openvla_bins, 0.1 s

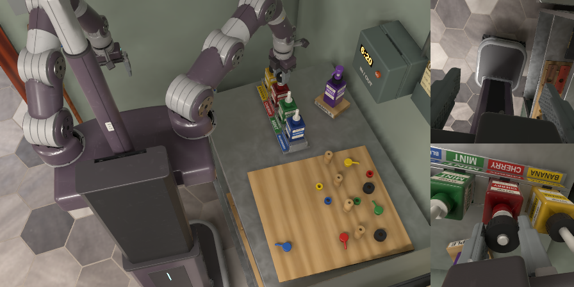R 246 -249 1710, 8 54 84, -58 -66 48, 37. L -348 -239 1588, 8 54 84, 98 -20 4, 94. Base. Camera 1511, -8 -54 -84

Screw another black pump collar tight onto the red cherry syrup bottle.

128 131 133 128 128 128 93 128 128 128 128 128 128 255 128 128 128
